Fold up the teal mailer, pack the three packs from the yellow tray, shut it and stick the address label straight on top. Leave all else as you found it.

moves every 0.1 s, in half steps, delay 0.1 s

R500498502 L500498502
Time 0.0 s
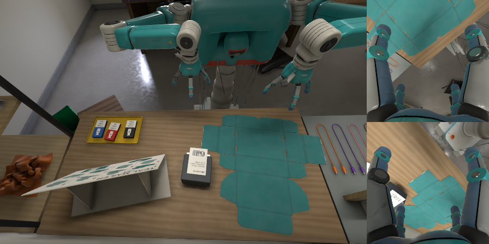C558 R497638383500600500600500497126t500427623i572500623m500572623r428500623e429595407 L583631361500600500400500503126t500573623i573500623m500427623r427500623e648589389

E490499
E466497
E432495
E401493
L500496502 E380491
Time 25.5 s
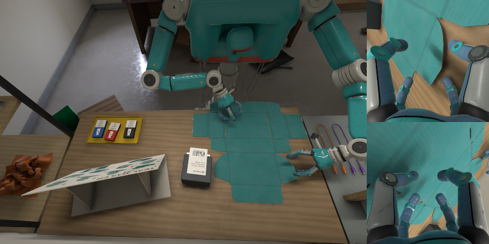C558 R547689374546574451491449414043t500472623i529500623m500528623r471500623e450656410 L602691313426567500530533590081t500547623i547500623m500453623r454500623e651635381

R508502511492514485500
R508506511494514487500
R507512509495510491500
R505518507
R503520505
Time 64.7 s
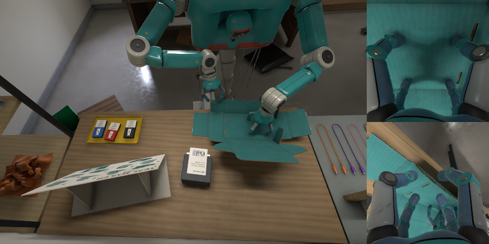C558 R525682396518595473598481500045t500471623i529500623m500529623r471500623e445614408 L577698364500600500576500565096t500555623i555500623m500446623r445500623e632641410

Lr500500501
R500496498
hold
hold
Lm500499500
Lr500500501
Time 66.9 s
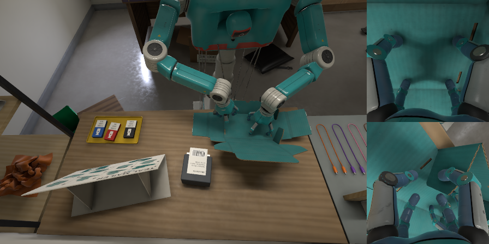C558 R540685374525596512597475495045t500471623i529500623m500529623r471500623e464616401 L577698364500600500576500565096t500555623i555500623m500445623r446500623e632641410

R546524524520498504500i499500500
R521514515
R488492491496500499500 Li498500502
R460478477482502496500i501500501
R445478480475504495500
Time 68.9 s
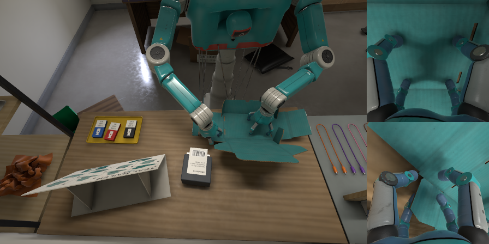C558 R520693351525597507597475496045t500471623i529500623m500529623r471500623e465620401 L577698364500600500576500565096t500555623i555500623m500446623r445500623e632640410

R515468544484502501500 Li498500500
R534468542486502499500
R552468535489502496500r502500499
R563478523487502493500
R567492510481502492500r502500499
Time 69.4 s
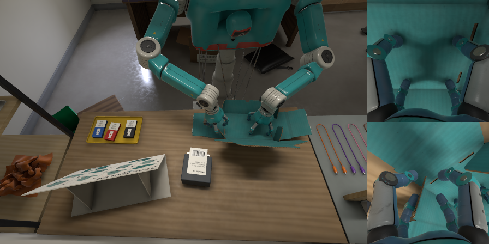C558 R527686361525597494597474497045t500471623i529500623m500529623r469500624e456613402 L577698364500600499576500565096t500555623i555500623m500446623r445500623e632640410

R562506497477502493500r502500499 Lm500499500
R554514485474502497500
R540514484480502500500e532506493 Li498500502
hold
R503500495
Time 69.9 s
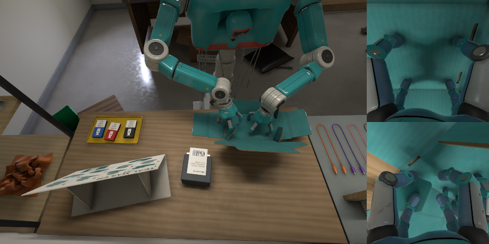C558 R543687360529592475595470501045t500471623i529500623m500529623r472500622e464615400 L577698364500600499576500565096t500555623i555500622m500445623r445500623e632641410

hold
Rr499500501
hold
hold
R498502498r499500501
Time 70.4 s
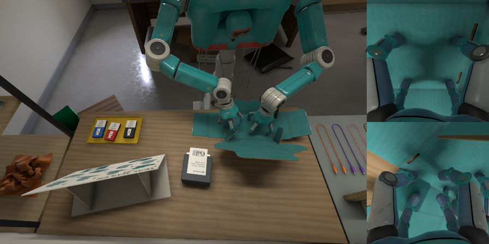C558 R543687360529592474595470501045t500471623i529500623m500529623r472500623e464615400 L577698364500600500576500565096t500555623i555500623m500445623r445500623e632640410

hold
Rr498500501
Rr498500500
hold
hold
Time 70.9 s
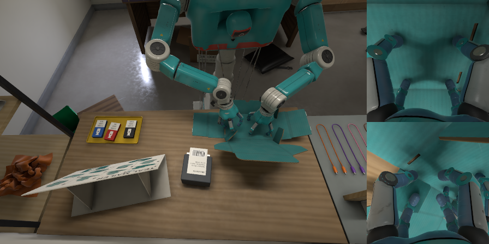C558 R543687360529592474595470501045t500471623i529500623m500529623r471500624e464615400 L577698364500600500576500565096t500555623i555500623m500445623r445500623e632640410

hold
Li499500501r501500500
R508508491496502499500 Lr501500500
R521520478488502499500
R516514483 Lm500501500r500500501
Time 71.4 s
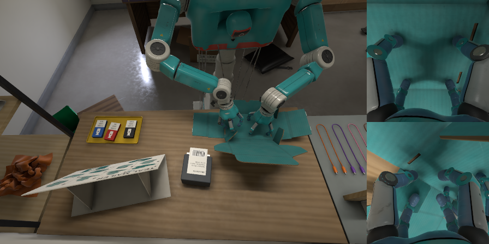C558 R544688359529592473595470501045t500471623i529500623m500529623r470500623e465615400 L577698364500600500576500565096t500555623i555500623m500445623r445500623e632640410

R492490507506500501500
R466474524518498500500
R450472524527496500500
R439482516528496502500
R432492502525496505500r501500500
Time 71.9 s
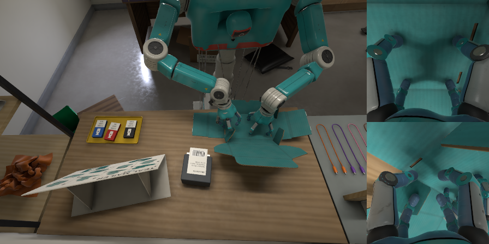C558 R539686361529594480595470499045t500471623i529500623m500529623r470500623e461614401 L577698364500600500576500565096t500555623i555500623m500445623r445500623e632640410

R444500496519496506500
R472500496509498504500
hold
R500500498
hold
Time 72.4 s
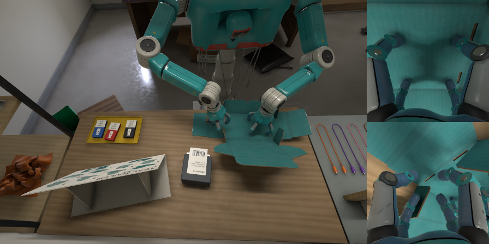C558 R528685362526596493596474498045t500471623i529500623m500529623r471500623e456612402 L577698364500600500576500565096t500555623i555500623m500445623r445500623e632641410

hold
R495456505504512503500t500492500i508500500m500508500r492500500 L502504502t500492500i491500501m500509500r509500501
R494416511505524507500t500483500i517500500m500517500r483500500e486440497 L504484503498500500500t500495500i492500500m500508500
R503414513506530509500t500479500i521500500m500521500r478500500 L505444505t500483499i474500498m500524498r527500498
R517438516508532510500 L508406510496500501500t500473495i461500490m500538491r540500490
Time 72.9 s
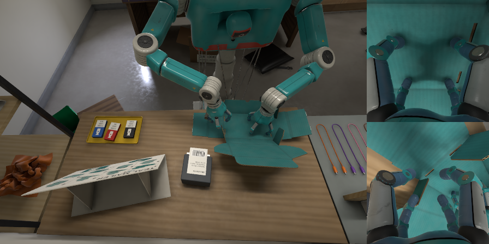C558 R527677362523597493596476489058t500464623i535500624m500535623r465500623e454606402 L577698364500600500576500565086t500550623i550500624m500451623r450500624e633640410

R526462514507534508500 L512396519492500500500t500469492i459500485m500541485r541500484
R527482510506534509500 L520406533488500499500t500508501i510500502m500490502r489500502
R531494509508534510500m500502500 L533430558482500500500t500510503i518500506m500483506r482500506
R535498507506534509500 L544458581475500503500t500518504i528500508m500472508r471500508e588492531
R535502507506534509500 L537482594471500504500t500507501e585492534
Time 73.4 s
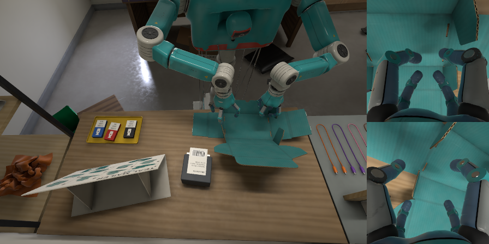C558 R533668365513599494589486458089t500449623i551500624m500551623r449500623e463600399 L582674371500599489576507564051t500536622i528500621m500472621r472500621e645635410

R533504507506534509500 L517502595469500502500e557508532
R532510505506534509500 L485526589473500500500
R535518501507532508500 L462538576479500502500r499500500
R542546497505526507500 L468528546489500502500
R544574493503520505500 L486508518496500501500
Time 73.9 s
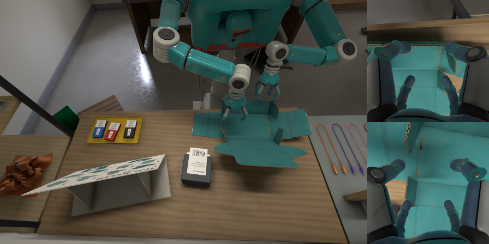C558 R543671366503600498572497431090t500449623i551500624m500551623r448500623e477601397 L583677394497593464576525560071t500542623i542500623m500458623r457500623e655640417

R534592493502512502500e558558508
R517594495e545556510
R506574499500500500500
R502550500
R500534502
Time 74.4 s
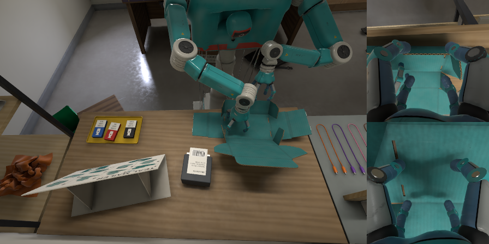C558 R550693365500600500565500424090t500448623i551500624m500551623r448500623e491615399 L581678396497593462576527560071t500542623i542500623m500458623r457500623e653642418

R500526502
R498514502
Ri501500500
hold
Rm500501500
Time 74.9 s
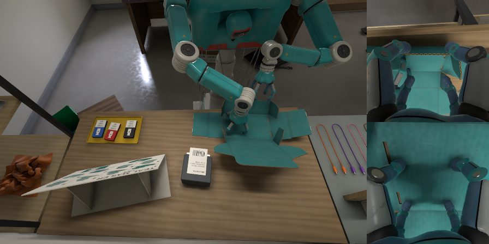C558 R550697365501600499565499424089t500449623i551500623m500551623r448500623e492618400 L581678396497593462576527560071t500542623i542500623m500458623r457500623e653641418

hold
R498514502
R498516502 L499506496
Rm500502501r500500501 L498540481
L497570465
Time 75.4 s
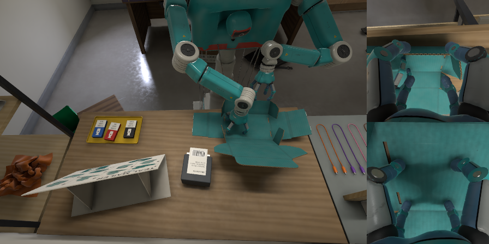C558 R550697365501600499565499424089t500449623i551500623m500551623r448500623e492618400 L581679396497593462576527560071t500542623i542500623m500458623r457500623e653642418

L496554450504500499500
Ri501500501 L496522444510500500500
L497510448521500498500
Rr500500501 L497514456529500498500
Ri502500501m500503500 L496516471529500498500
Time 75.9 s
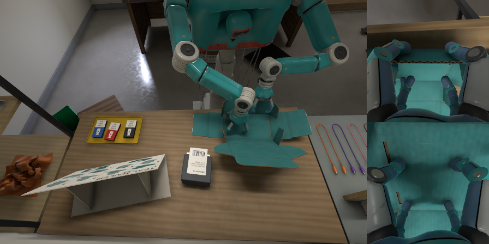C558 R550697365501600499565499424089t500449623i551500623m500551623r448500623e491618400 L580690384498596470576521562072t500543623i542500623m500458623r457500623e651643417

L497514483525500499500
L500514490521500498500
L500518490519500498500
L499524494516500499500
L500526498515500499500
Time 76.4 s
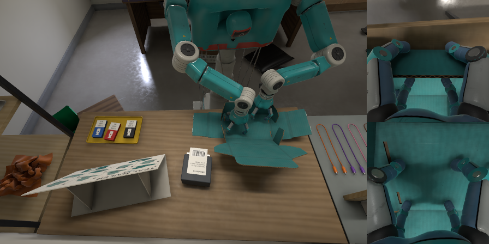C558 R550697365501600499565499424090t500448623i552500623m500551623r448500623e492618400 L580695380500600493576505565072t500543623i543500623m500458623r457500623e645641414

L502526500
L502522498
L502520500
L502518500504500499500r500500501
Lm500499501
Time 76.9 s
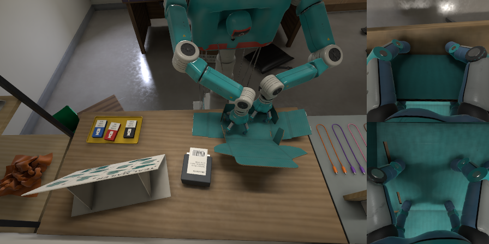C558 R550697365501600499565499424091t500448623i551500623m500552623r448500623e492618400 L579699380500600498576502565071t500543623i543500623m500458622r457500622e643643414

Li499500500r500500502
Lm500498502
L502516500504500499500
R498514502e500510500 Lr500500502e498510498
Ri503500501e496514497 Le501516494
Re493520494 Lm500497501e501524494
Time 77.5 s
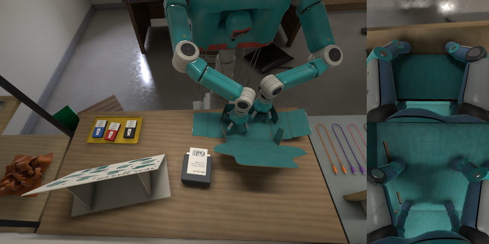C558 R550697365501600499565499424091t500448623i551500623m500553623r448500623e492618399 L579699380500600498576502565071t500543623i542500623m500458623r457500623e644643414

Re493522494 Li500500499r500500502e501528494
Rm500500501e491522494 Le501530494
Re491522494 Le502530492
Ri503500500r499500501e493524494 Lm500496501e502530492
R498516502m500499500e495524495 Le501530494
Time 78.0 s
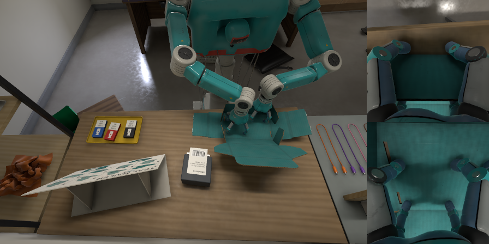C558 R550697365501600499565499424091t500449623i551500623m500553624r448500623e489622397 L579698380500600497576502565071t500543623i542500622m500458623r457500623e645648411

Re497522495 L502518500i500500501e501528496
Re498520498 Lr499500502e501522496
R498518502 L502520500
Rm500498500e502514500 Le500514502
Lm500495501
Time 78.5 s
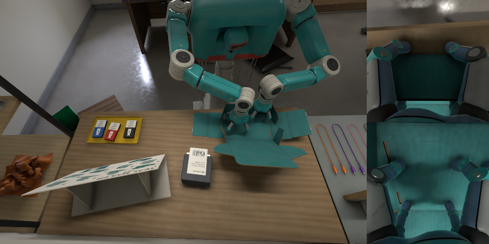C558 R550697365501600499565499424091t500449623i552500623m500553623r449500623e487625396 L579698380500600497576502565071t500543623i543500623m500458623r458500623e645653409

hold
Rm500497500
hold
R498516502i503500501 Lm500494501
R498506502r498500501
R498490502504498499500
R500454502502494498500m500499500 Lr498500501
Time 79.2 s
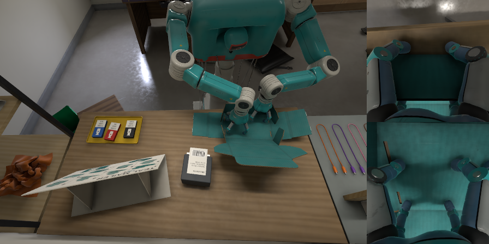C558 R550697365500600499565499424089t500449623i552500623m500551623r449500624e487625396 L579698380500600497576502565071t500543623i542500623m500458623r458500623e645653409

R500412500503488496500i499500500m500501500r500500499
R493394496503486495500i498500499r501500499 Li501500500
R484396497503486495500 Lm500493502
R477420495504480493500r501500500e467454501
R473452494506472491500i499500500e465476503
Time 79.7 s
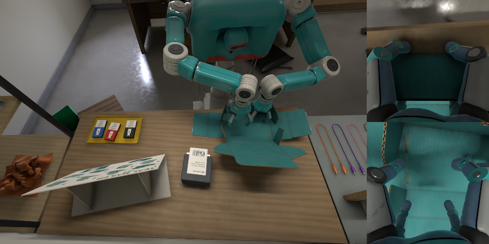C558 R548676365504600502572498431089t500448623i552500623m500551623r448500623e481614395 L579698380500600497576502565071t500543623i543500623m500458623r458500623e645653409

R471476494506466489500
R472488496507464487500
R473492494507466487500 Li500500499m500492501
R471496494506466489500
R467498493506466489500 Li499500500
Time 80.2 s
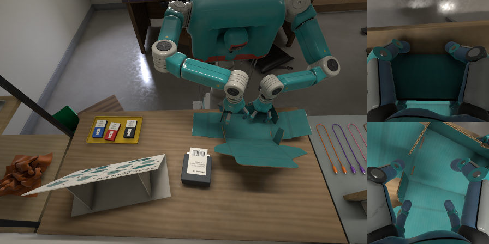C558 R541669364512599509589493455090t500448623i552500623m500551623r448500623e472613396 L579698380500600497576502565071t500543623i543500623m500458623r458500623e645653409

R464502495507466487500
R464502495507464487500 Lm500491501
R463502492507464487500 Lr497500502
R463500492507464487500
R462500494506466489500
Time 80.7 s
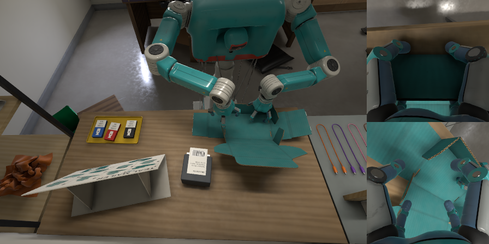C558 R531669363519596520598484486090t500448623i551500623m500551623r448500623e465617397 L579698380500600497576502565071t500543623i543500623m500458623r458500623e645653409

R464500495506466489500
R464502495507464487500
R463502492507464487500e493504503 Lm500490501
R463500492506466489500 Lr497500501
R465500493506466489500
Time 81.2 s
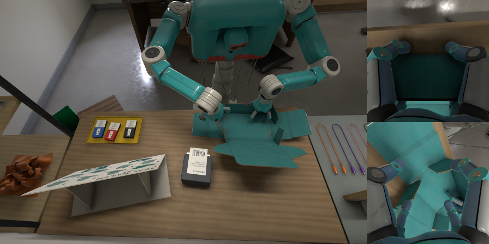C558 R521669362521592533595473517090t500448623i551500623m500551623r448500623e461620398 L579698380500600497576502565071t500543623i542500623m500458623r458500623e645653409

R464502495507466487500
R475500495504474491500
Lm500489501
hold
R500500498
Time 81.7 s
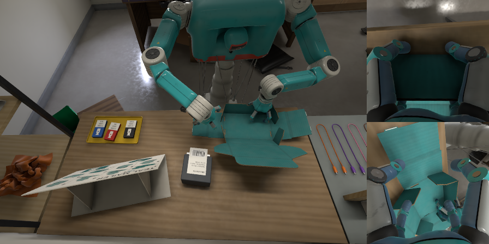C558 R514669361519589541585464538090t500448623i551500623m500551623r448500623e462621398 L579698380500600497576502565071t500543623i542500623m500458623r458500623e645653409

hold
Rt500495500i505500500m500506500r495500500 Lr496500502
Rt500478498i522500498m500522498r478500498
Rt500462489i538500489m500538489r461500489 Lm500488501
Rt500456478i545500478m500545478r455500478
Rt500469480r467500478
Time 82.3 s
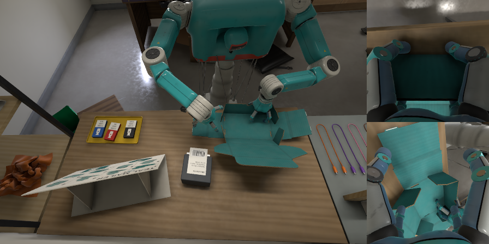C558 R514669361519589541585464538126t500420619i577500619m500578619r422500620e462621398 L579698380500600497576502565071t500543623i542500623m500458623r458500623e645653409

Rt500483486i521500483m500520483r480500483 Li501500500
Rt500492492 Lm500488500
hold
Lm500488500
Rt500500499i498500502m500499502r501500501
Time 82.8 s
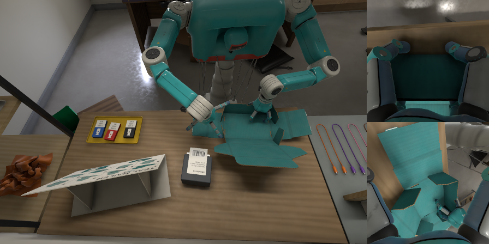C558 R514669361519589541585464538126t500396601i604500600m500604600r396500601e462621398 L579698380500600497576502565076t500543623i543500623m500453623r458500623e645653409

R501512496t500509507i489500509m500490509r510500508 Lm500494501
R502528492t500512510i489500510m500488510r511500509 Lm500497501
R504538489t500507504i491500507m500495504r508500506 Li499500500m500498501
R504540489m500496502r502500500 Lm500499501r495500501
R502538490t500498496r498500497 Lm500501501
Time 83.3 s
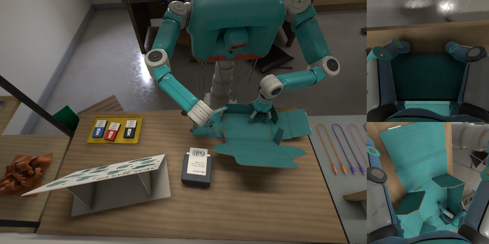C558 R515675360519589541585464538126t500409613i593500610m500594610r409500613e464623398 L579698380500600497576502565079t500543623i543500623m500451623r458500623e645653409

R502536492t500499498m500499501r488500489 Lm500502501
R501532494500502500500t500502501i499500500m500499501r487500487 Lm500503501
R500530498t500506504i493500505m500493505r493500494 Lm500504501r495500502
R500526498t500501501i500500499m500500499r497500497 Lm500506501
R500526498i502500499m500502499r507500505 Lm500507501
